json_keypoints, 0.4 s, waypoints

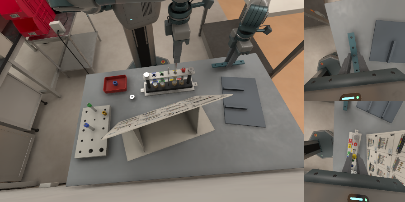R 607 28 222, 0 0 -100, 97 -25 0, 16. L 595 349 36, -1 0 -100, 97 -25 -1, 23. Camera 992 -161 659, -47 6 -88, 32 94 -10
{"right": {"points": [607.2, 28.1, 341.9, 589.2, 32.7, 222.0, 624.4, 23.5, 221.8]}, "left": {"points": [595.9, 349.3, 156.5, 616.3, 343.9, 36.4, 574.2, 354.7, 36.6]}}

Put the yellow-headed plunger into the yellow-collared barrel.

{"right": {"points": [606.9, 27.7, 335.1, 596.8, 30.3, 215.1, 616.5, 25.1, 215.0]}, "left": {"points": [595.9, 349.1, 156.8, 611.2, 345.1, 36.7, 579.2, 353.4, 36.9]}}
